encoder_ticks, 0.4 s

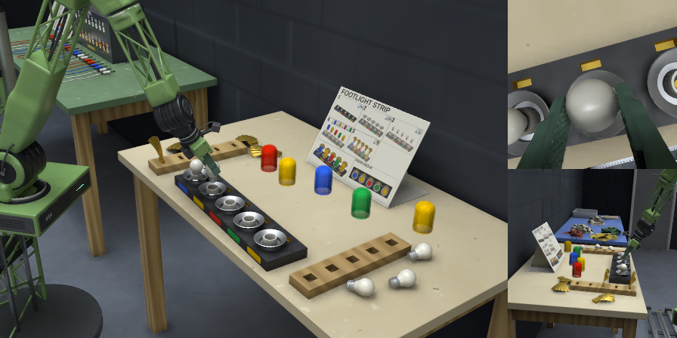R joints 0 23 133 85 21 -125, 684 80 117, 36 35 -87, 69 -72 0, 43. Torso joints 547. Base. Camera 1202 -1546 959, -21 87 -44, 97 23 0
2054,2304,3564,3016,2283,629,43,547,0,0,2048

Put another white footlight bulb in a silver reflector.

2054,2307,3568,3027,2285,609,41,547,0,0,2048
